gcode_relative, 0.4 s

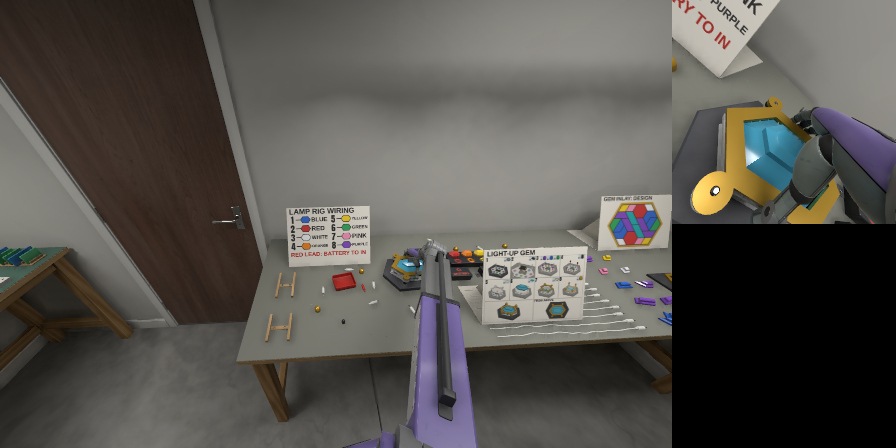R 717 -364 918, 1 -2 -100, 100 -10 1, 93, tips 15 -22 116, 21 117 110, 4 117 116, -13 119 112, -29 109 93. Base. Camera 43 151 1703, 80 -17 -57, -21 -98 0

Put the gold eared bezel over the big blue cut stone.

G91 G1 X0.8 Y-0.2 Z-5.1 A0.0 B0.1 C0.5 S93.1
M100 (thumb) 0.0 -4.8 -1.8
M100 (index) 0.2 2.2 -0.9
M100 (middle) -0.4 1.0 -0.4
M100 (ring) 0.4 -1.0 0.3
